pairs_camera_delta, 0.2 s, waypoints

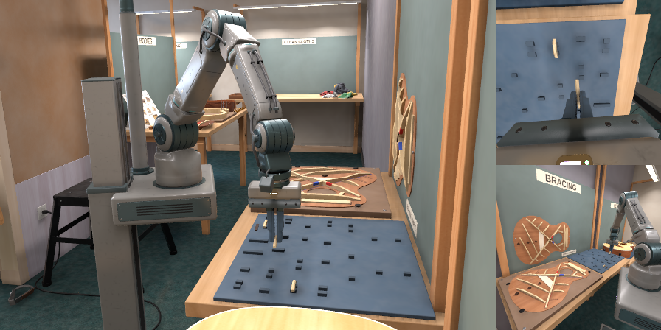R 62 157 1006, 3 97 24, -99 -1 16, 5. Base. Camera 482, -3 -97 -24

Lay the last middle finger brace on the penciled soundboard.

position x=+24 y=-23 z=+41 rotation rx=+0.0 ry=-3.0 rz=-0.2 grip=-5 | base forward=+0 left=+0 turn_left=+0.0
